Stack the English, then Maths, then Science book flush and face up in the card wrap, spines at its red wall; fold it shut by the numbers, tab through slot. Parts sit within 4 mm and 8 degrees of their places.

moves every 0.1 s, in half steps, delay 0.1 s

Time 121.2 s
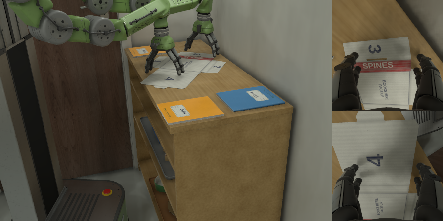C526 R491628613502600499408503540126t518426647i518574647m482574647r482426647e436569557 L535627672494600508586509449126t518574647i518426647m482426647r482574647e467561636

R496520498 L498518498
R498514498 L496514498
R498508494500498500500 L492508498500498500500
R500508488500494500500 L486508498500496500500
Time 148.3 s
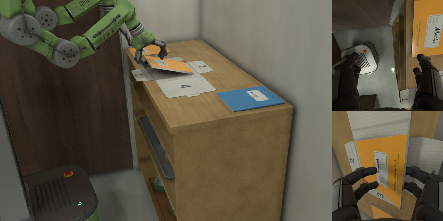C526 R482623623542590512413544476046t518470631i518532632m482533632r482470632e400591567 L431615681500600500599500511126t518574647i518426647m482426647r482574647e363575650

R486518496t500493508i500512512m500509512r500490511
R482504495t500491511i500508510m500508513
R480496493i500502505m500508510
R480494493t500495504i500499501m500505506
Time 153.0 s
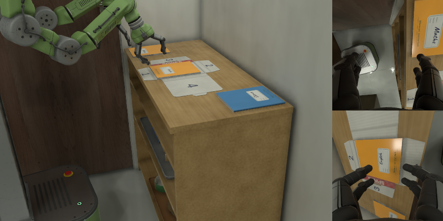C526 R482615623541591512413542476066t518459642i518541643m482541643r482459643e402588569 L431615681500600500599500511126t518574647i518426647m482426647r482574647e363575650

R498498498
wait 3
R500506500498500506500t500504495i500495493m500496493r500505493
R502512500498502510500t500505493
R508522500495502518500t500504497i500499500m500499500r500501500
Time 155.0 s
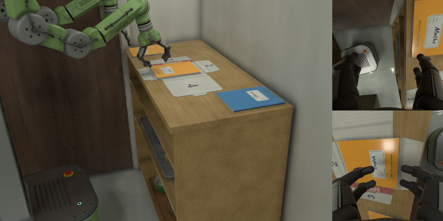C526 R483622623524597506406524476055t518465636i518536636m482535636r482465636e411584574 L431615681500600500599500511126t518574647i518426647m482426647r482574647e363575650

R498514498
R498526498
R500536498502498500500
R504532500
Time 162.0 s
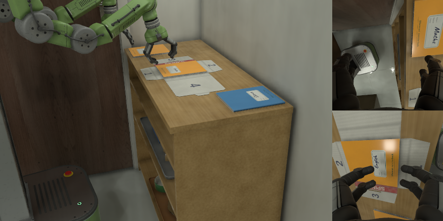C526 R490619625523597505406524476055t518465635i518536635m482536636r482464636e417580577 L431615681500600500599500511126t518592636i518409638m482409638r482590638e363575650

hold
hold
hold
L508502504500510500500
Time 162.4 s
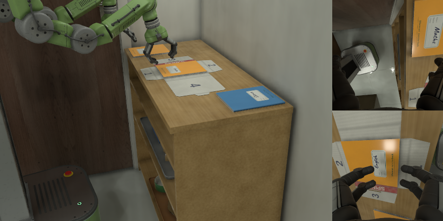C526 R490619625523597505406524476055t518465635i518536635m482536636r482464636e417580577 L431615681500600500599500511126t518601627i518398629m482398629r482601629e363575650

L520504513500522500500
R498500500 L537510523500540500500
L551514532500556500500t500497502i500503502m500503502r500497502
L561516538500564498500i500504503m500504503r500496503
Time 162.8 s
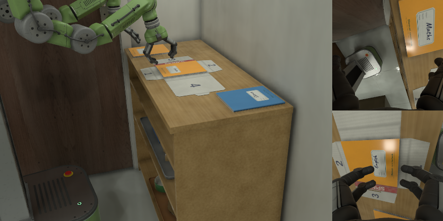C526 R490619625523597506406524476055t518465635i518536635m482536636r482464636e417580577 L437617685500600500599500489126t518601627i518398629m482398629r482601629e368574653

L565516540500568498500t500491506i500513509m500513509r500486509
R498498498 L565516540500570498500t500498501i500501500m500501500r500498501
L563516540502570498500t500499502i500499499m500499499r500499500
L563516540502570496500t500503498i500497497m500497497r500502498
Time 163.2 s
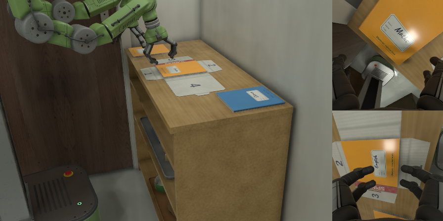C526 R490620625523597505406524476055t518465635i518536635m482536636r482464636e416580577 L450621694499600499582500443126t518595631i518405634m482405634r482594634e381570660

L565516540500570496500t500495503i500508505m500508505r500490505
L563516540500568498500t500498502i500501501m500501501r500499501
L557514536502562498500t500496503i500506504m500506504r500493504
L543510526502548496500t500488507i500519509m500519509r500481509
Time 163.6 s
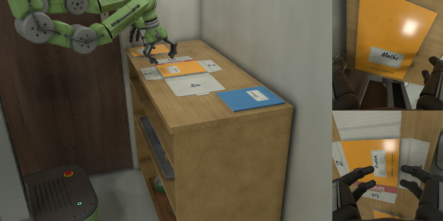C526 R490620625523597505406524476055t518465635i518536635m482536636r482464636e416581577 L464625702498600499544500410126t518593633i518406635m482406635r482591636e394562667

L527506517502530496500t500499501i500501500m500501500r500499501
L512502508502516498500t500504498i500494496m500494496r500509495
hold
L498498498500500498500
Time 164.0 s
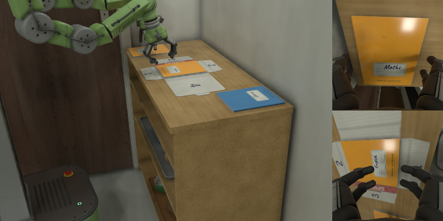C526 R490619625523597505406524476055t518465635i518536635m482536636r482464636e416581577 L469627706499600500525500403126t518592634i518409636m482409636r482589637e401557671

L498498498
hold
hold
hold
L498504498
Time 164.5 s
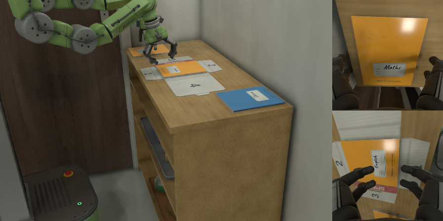C526 R490620625523597505406524476055t518465635i518536635m482536636r482464636e416580577 L469627706500600500525500403126t518594633i518406634m482406634r482593634e400558671

L500514498
L500524496
L500528496
L500522498
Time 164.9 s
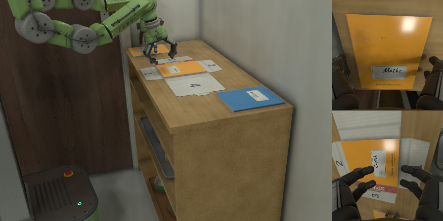C526 R490620625523597505406524476055t518465635i518536635m482536636r482464636e416580577 L470631706500600500526500403126t518594633i518406634m482406634r482593634e401559671

L500512498t500497503i500502501m500502501r500498501
Lt500495504i500507505m500507505r500492505
Lt500495504i500506504m500506504r500496502
Lt500494504r500495503
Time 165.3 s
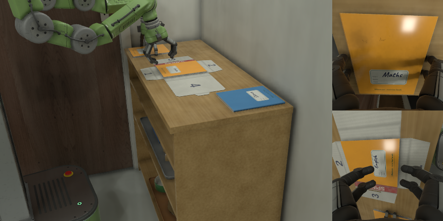C526 R490620625523597505406524476055t518465635i518536635m482536636r482464636e416581577 L470633706500600500526500403126t518590636i518410637m482410637r482590637e402560671

Li500505503m500505503r500495503
Lt500498501i500505503m500505503r500497502
Lt500495502i500510505m500510505r500493504
Lt500494503i500512506m500512506r500491505
L496502498
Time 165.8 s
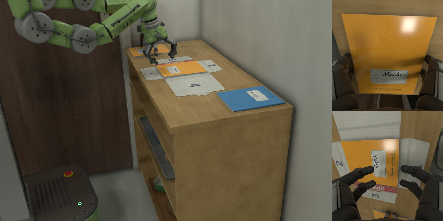C526 R490619625523597506406524476055t518465635i518536635m482536636r482464636e416580577 L470633706500600500526500403126t518585639i518416640m482415640r482585639e402559671

L490504492
L485504481i500508504
L475504469
L467504459
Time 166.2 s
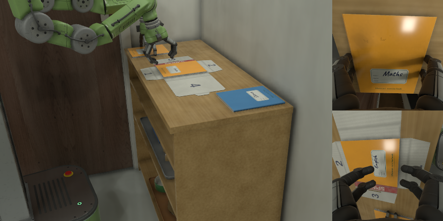C526 R490620625523597505406524476055t518465635i518536635m482536636r482464636e416580577 L469633704500600500525500403126t518585640i518416640m482416640r482585640e400561670

L464504455
L464504457
L473504465
L481504477
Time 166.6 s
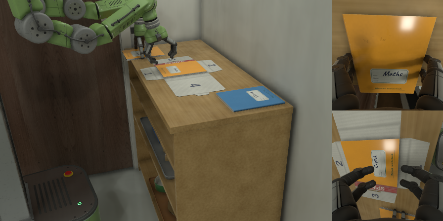C526 R490619625523597506406524476055t518465635i518536635m482536636r482464636e416580577 L462633695501600500525500403126t518585640i518416641m482416640r482585640e392567664

L490504488
L494504494
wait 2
Lt500498501i500504502m500504502r500496502
L496502498t500499500i500500501m500500501r500500501
L496500498t500501499i500499499m500499499r500501499
L496496498t500502499i500499499m500499499r500502499
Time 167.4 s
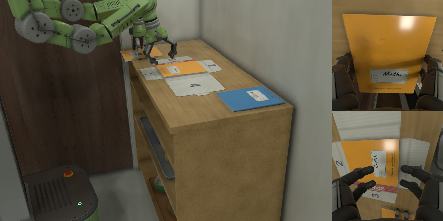C526 R490619625523597506406524476055t518465635i518536635m482536636r482464636e416580577 L461633693500600500525500403126t519585639i518414640m482414640r482585640e390568662

L496478498t500503498i500498498m500498498r500502498
L498460500t500503498i500497498m500497498r500503498
L498462500t500507494i500492494m500492494r500508494
L498474498
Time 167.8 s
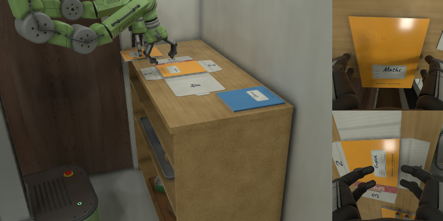C526 R490619625523597505406524476055t518465635i518536635m482536636r482464636e416580577 L461627693500600500525500403126t519588637i518412638m482412638r482588638e390567662

Lt500505496i500494496
Lt500502499
L498498500
Lm500498499
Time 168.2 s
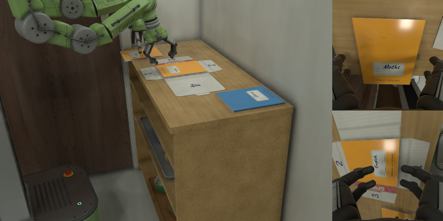C526 R490620625523597505406524476055t518465635i518536635m482536636r482464636e416580577 L461625693500600500526500403126t519594632i518405633m482407634r482593634e390566662

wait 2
Lt500499501i500501501m500501501r500501500
Lt500495505i500506505m500506505r500495504
Lt500488510i500514509m500513509r500488509
Lt500483511i500518511m500518511r500482511
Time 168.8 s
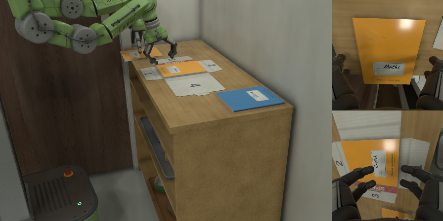C526 R490619625523597506406524476055t518465635i518536635m482536636r482464636e416580577 L461625693500600500526500403126t519593634i518406634m482407635r482593634e390565662

Lt500485509i500516509m500515509r500485509
hold
hold
Lm500502501r500498501
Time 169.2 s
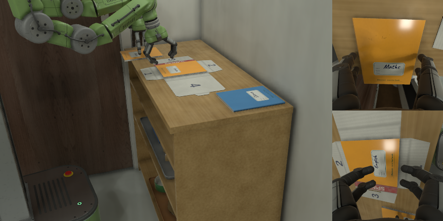C526 R490619625523597506406524476055t518465635i518536635m482536636r482464636e416580577 L461625693500600500526500403126t519575646i518424646m482424646r482576645e390565662

hold
R500498488500504500500 L500498500500498500500t500495499i500506500m500506500r500493500
R501496470500508502500 L504498502498494500500t500489499i500512500m500512500r500488500
R504494440500514506500 L512498506496484498500t500489500i500512500m500512500r500488500
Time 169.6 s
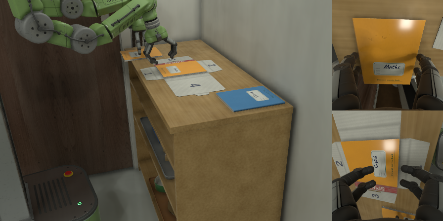C526 R490619624523597505406524477055t518465635i518536635m482536636r482464636e416581576 L461625693500600500526500403126t519572647i518428647m482427647r482572647e390565662

R507492404500522510500 L520496511492474498500t500490500i500511500m500511500r500488500
R510492378498530514500 L524494513490468496500t500493500i500512500m500511500r500488500
R511490366497534516500 L527494515490464494500t500495500i500512500m500512500r500488500
R511490364500534514500 L525496515490464494500t500495500i500512500m500511500r500488500
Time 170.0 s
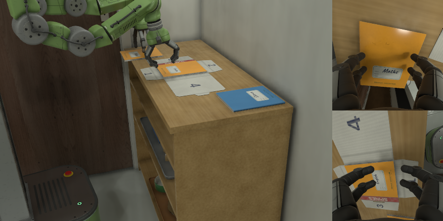C526 R492618606517599502402517492055t518465635i518536635m482536636r482464636e417581569 L465625696502600495542494409099t518558647i518443647m482443647r482556647e394564665

R511490362500534514500 L521494515490464492500t500494500i500512495m500512497r500488495
R509490364499534516500 L516494511490464492500t500492500i500512491m500512492r500488491
R509490368502532514500 L510494508490464490500t500491500i500506493m500511489r500494494
R508492390502526512500 L502496504492464490500t500491496i500504493m500505493r500496493
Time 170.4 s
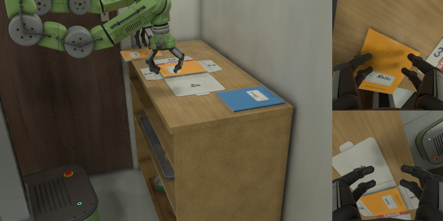C526 R494616577507600500402507517055t518465635i518535635m482536636r482464636e419578559 L470624698509599489564485425075t518551647i518460642m482459644r482540642e396563669

R505494420500520508500 L496496502492462490500t500491493m500502496r500498496
R502494456500512504500 L490496500492462490500t500492491
R499496482498504502500 L484496499492464490500t500494493
L478498495494464490500t500497500i500504499m500504499r500496499
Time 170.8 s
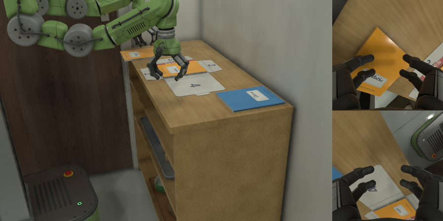C526 R495615559500600501405500531055t518465635i518535635m482536636r482464636e421575553 L471623699520597487581476446058t518539640i518464636m482465636r482536636e391568669

L476496493494464488500t500494502i500510498m500510498r500490498
R498498502500500500500 L470496491494464488500t500500498i500499500m500499500r500501500
L464496487496464488500
L457498482496464490500
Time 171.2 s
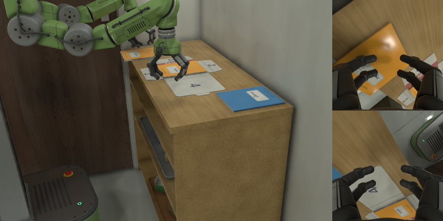C526 R495615559500600500405500532055t518465635i518535635m482536636r482464636e422575553 L466623698531594490590467471047t518533638i518470634m482470635r482530635e381577665

L451498480498464488500t500501499
L445498478498464488500
L441498474498464488500
L441496474500466488500
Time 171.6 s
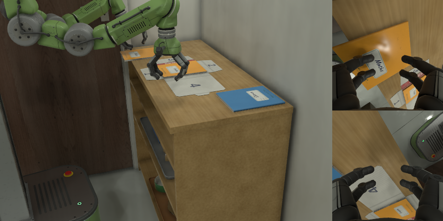C526 R495615559499600500405500532055t518465635i518535635m482536636r482464636e422575553 L456622694541591498591459496056t518536635i518464635m482465635r482536635e367585656

L443498476500466490500
L451498480500472492500
R500500500 L467500485500480494500
L482500491500488496500
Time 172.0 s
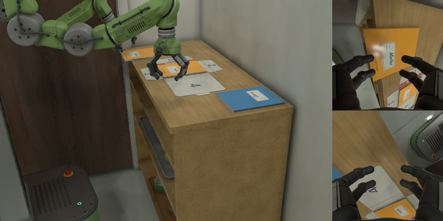C526 R495615559500600500405500532055t518465635i518535635m482536636r482464636e422575553 L444621689548587511585451519056t518536635i518464635m482465635r482536635e350591645

L492500498
hold
hold
hold
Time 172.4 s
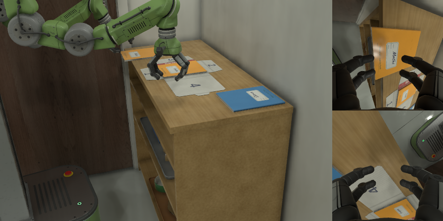C526 R496615559500600500405500532055t518465635i518535635m482536636r482464636e422575553 L443622688549587512584450522056t518536635i518464635m482465635r482536635e348591644

hold
L498508500502500500500
L498520500
L498538500
L500550500
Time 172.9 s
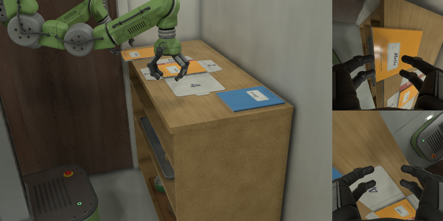C526 R496615559500600500405500532055t518465635i518535635m482536636r482464636e422575553 L443625688548587513584450522056t518536635i518464635m482465635r482536635e348592644

L506548502
L512538504
L522520507
L528504507
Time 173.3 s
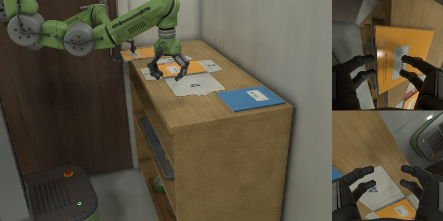C526 R496615559500600500405500532055t518465635i518535635m482536636r482464636e422575553 L445634689548587513584450522056t518536635i518464635m482465635r482536635e348594644

L522492505
L508486502
L500482500
L498480500t500498498i500503497m500502497r500497497
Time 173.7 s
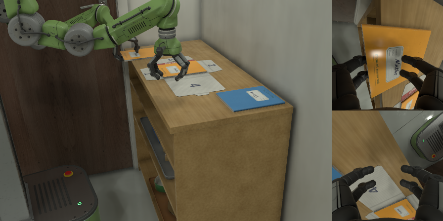C526 R496615559500600500405500532055t518465635i518535635m482536636r482464636e422575553 L449632690548587513584450522056t518536635i518464635m482464635r482536635e352593646

L498478500t500497498i500504499m500503499r500496499
L500476500t500493498i500510498m500509498r500491498
L502470500t500489497i500516497m500516497r500485497
L504462500t500490497i500516496m500516496r500485496
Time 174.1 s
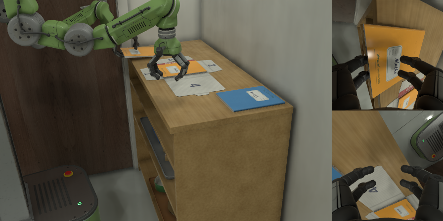C526 R496615559500600500405500532055t518465635i518535635m482536636r482464636e422575553 L449628690548586513584450522044t518531633i518470634m482470634r482529633e352593646

L504458502t500491497i500515495m500515495r500486495
L506456502t500496499i500507497m500507497r500493498
L508456502t500499500i500501499m500501499r500499500
L512456504t500501501i500495501m500495501r500505501
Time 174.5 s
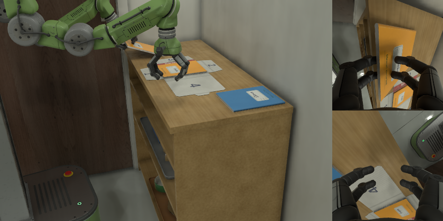C526 R496615559500600500405500532055t518465635i518535635m482536636r482464636e422575553 L450620690549586513584450522019t518520630i518485629m482485629r482515629e355591648

L514456504t500502500i500493501m500493501r500507501
L516458505t500499500i500497501m500497501r500504501
L518462505i500499501m500499501
L520464505t500496500i500502500m500502500r500497500
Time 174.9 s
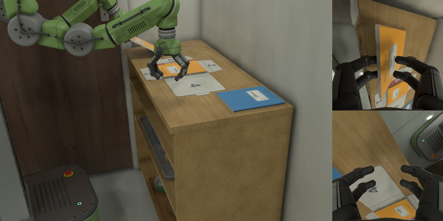C526 R496615559500600500405500532055t518465635i518535635m482536636r482464636e422575553 L454611691548586513584450522026t518521630i518479631m482479631r482520630e360588650

L522468505t500497499i500503499m500503499r500497499
L522470507t500494498i500508496m500508496r500492497
L520474507t500491496i500513493m500514493r500488494
L518478505t500492496i500513493m500513493r500488494
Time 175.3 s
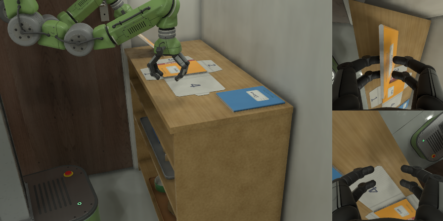C526 R496615559500600500405500532055t518465635i518535635m482536636r482464636e422575553 L459604693548587513584450522016t518516629i518484629m482484629r482515629e366584653

L516482503t500493496i500511494m500511494r500490494
L514484502t500495497i500509495m500509495r500490494
L514486504i500508496
L512488504
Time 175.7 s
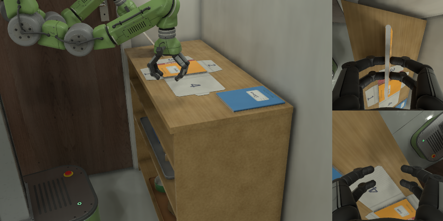C526 R496615559500600500405500532055t518465635i518535635m482536636r482464636e422575553 L463601694548586513584450522004t518510627i518490625m482490626r482511626e370582655

L508492502
L504494502
L502486502
L500474500
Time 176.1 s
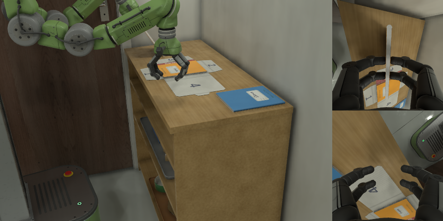C526 R496615559500600500405500532055t518465635i518535635m482536636r482464636e422575553 L465599694548587513584450522004t518510627i518491625m482491626r482511627e373580656

L500456494m500508496
Re502502500 L507444482e520468501
L526454457
L542476431
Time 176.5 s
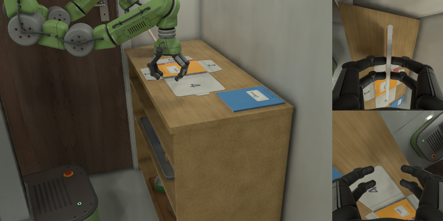C526 R496615559499600500405500532055t518465635i518535635m482536636r482464636e422575553 L466590692548587513584450522004t518510627i518491625m482491626r482511627e375576656

L549492420
L551494418500502500500
L549496418r500490493
L549496418
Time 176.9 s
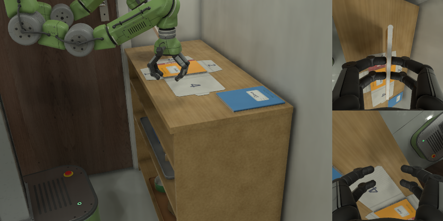C526 R496615559500600500405500532055t518465635i518535635m482536636r482464636e422575553 L478589675548587513584450521004t518510627i518491625m482491626r482511627e382573651

L549496420
L551494418
L549496418
L549496420
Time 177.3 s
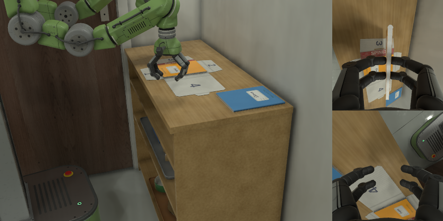C526 R496615559500600500405500532055t518465635i518535635m482536636r482464636e422575553 L489589657548587513584451521004t518510627i518491625m482491626r482511627e390570645

L549496420
L549496420
L547496422i500507497
L545494428
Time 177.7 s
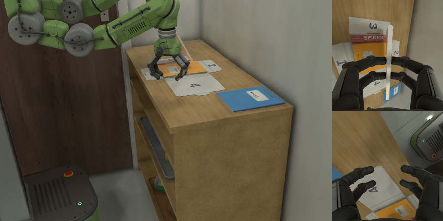C526 R496615559500600500405500532055t518465635i518535635m482536636r482464636e422575553 L500588640547587513584451521004t518510627i518491625m482491626r482511627e398565637

L532496445
L519496465
L506496486t500495496
hold
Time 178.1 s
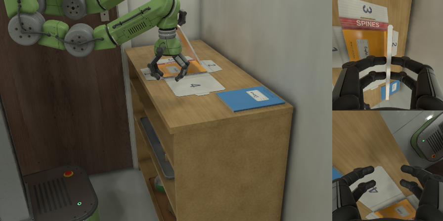C526 R496615559500600500405500532055t518465635i518535635m482536636r482464636e422575553 L507588629548587513584451521004t518510627i518491626m482491626r482511627e405560631

hold
hold
hold
hold
hold
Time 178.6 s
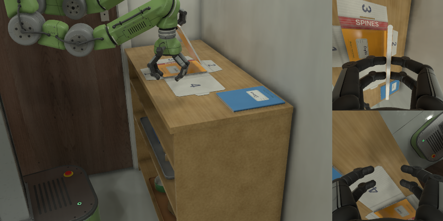C526 R496615559500600500405500532055t518465635i518535635m482536636r482464636e422575553 L507588629548587513584450521004t518510627i518491626m482491626r482511627e405560631

Lr500489492
hold
Lm500507496
L496498502m500507497
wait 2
L496504502
L498514502
L498528502
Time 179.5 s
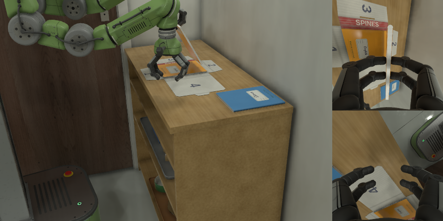C526 R496615559500600500405500532055t518465635i518535635m482536636r482464636e422575553 L507589629548587513584450521004t518510627i518491626m482490626r482510627e404560631

L498532502498500498500
L496526502
L496514502t500496498i500505498m500506498r500492495
L498502502t500499499i500502499m500502499r500497498
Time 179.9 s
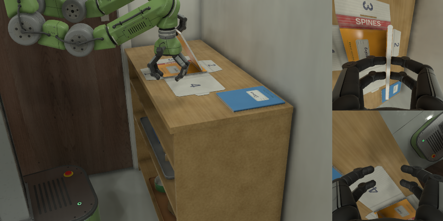C526 R496615559500600500405500532055t518465635i518535635m482536636r482464636e422575553 L507595630548587512584450521004t518510627i518491626m482490626r482510627e403564632

L500496500t500501500i500499500m500499500r500501500
L498496500t500501500
L492502500
L484508497
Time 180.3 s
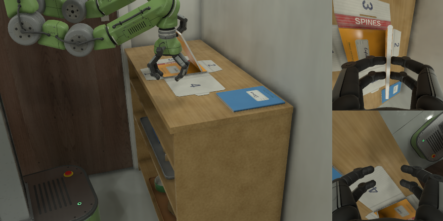C526 R496615559500600500405500532055t518465635i518535635m482536636r482464636e422575553 L507596630549587512584450521006t518512628i518490626m482489626r482511627e403564632

L478512495t500502500i500498500m500498500r500502500
L476516495t500511501i500490502m500490502r500509502
L474522495t500505502i500493503m500494503r500504502
L470528495t500507502i500491503m500491503r500509502
